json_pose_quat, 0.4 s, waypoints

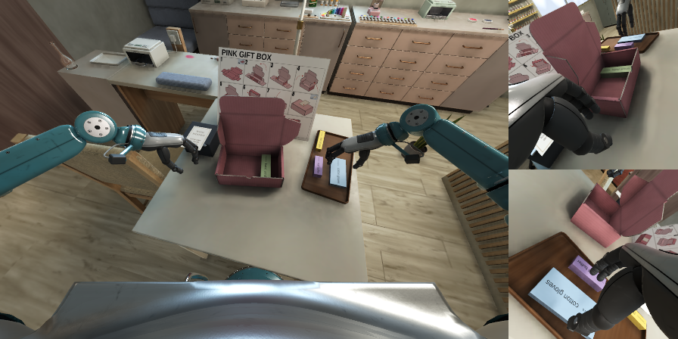R 500 -308 845, 0 0 -100, 26 96 0, 72, tips 16 3 124, 21 90 126, 4 90 126. L 458 209 894, -18 -26 -95, -65 75 -8, 36, tips 15 -21 124, 21 -72 126, 4 -73 125. Base. Head 0 56. Camera 150 0 1323, 56 0 -83, 0 -100 0
{"right": {"position": [0.500, -0.308, 0.845], "rotation": [0.001, 0.133, 0.991, -0.002], "gripper": 0.072, "thumb": [0.016, 0.003, 0.124], "index": [0.021, 0.090, 0.126], "middle": [0.004, 0.090, 0.126]}, "left": {"position": [0.458, 0.209, 0.894], "rotation": [0.131, 0.338, -0.927, 0.094], "gripper": 0.036, "thumb": [0.015, -0.021, 0.124], "index": [0.021, -0.072, 0.126], "middle": [0.004, -0.073, 0.125]}, "base": [0.000, 0.000, 0.000], "head": [0.001, 0.976]}

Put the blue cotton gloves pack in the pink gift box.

{"right": {"position": [0.499, -0.308, 0.837], "rotation": [0.001, 0.133, 0.991, -0.003], "gripper": 0.070, "thumb": [0.015, 0.006, 0.124], "index": [0.021, 0.089, 0.126]}, "left": {"gripper": 0.037}, "head": [-0.001, 0.976]}
